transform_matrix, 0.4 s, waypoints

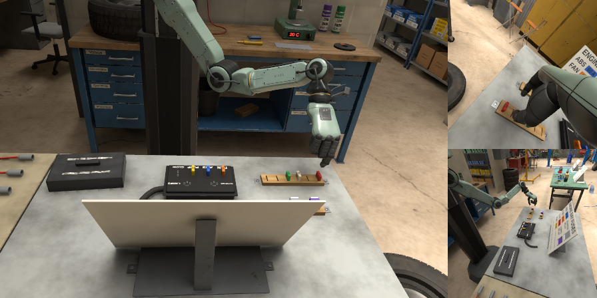R 475 579 104, 0 -1 -100, 99 13 0, 25, tips 19 26 148, 19 87 150, 8 53 89, -13 48 79. Camera 1318 279 665, -83 0 -56, -5 100 7
matrix: -0.129 0.992 -0.001 0.475 0.992 0.129 -0.011 0.579 -0.011 -0.002 -1.000 0.104; gripper: 0.025; thumb: 0.019 0.026 0.148; index: 0.019 0.087 0.150; middle: 0.008 0.053 0.089; ring: -0.013 0.048 0.079

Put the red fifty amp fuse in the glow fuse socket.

matrix: -0.130 0.991 0.002 0.474 0.991 0.130 0.000 0.593 0.000 0.002 -1.000 0.075; index: 0.019 0.088 0.150; middle: 0.007 0.053 0.089
